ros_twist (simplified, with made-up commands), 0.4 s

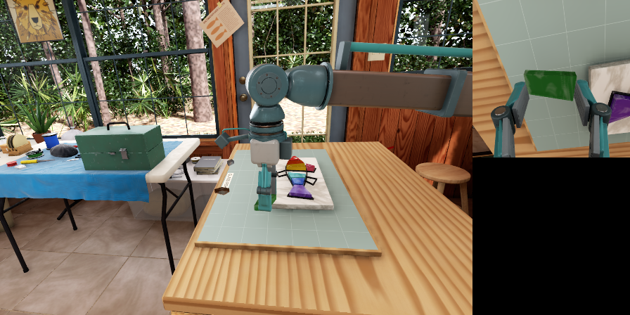R 879 1 77, 0 1 -100, -32 -95 -1, 53. Base. Camera 944 466 346, -1 -93 -36, -100 3 -6

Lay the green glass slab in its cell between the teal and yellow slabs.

twist: {linear: {x: -0.136, y: -0.240, z: 0.000}, angular: {x: -0.01, y: 0.02, z: -1.75}}
gripper: {position: 0.046}
cmd_vel: {linear: {x: 0.000, y: 0.000}, angular: {z: 0.000}}
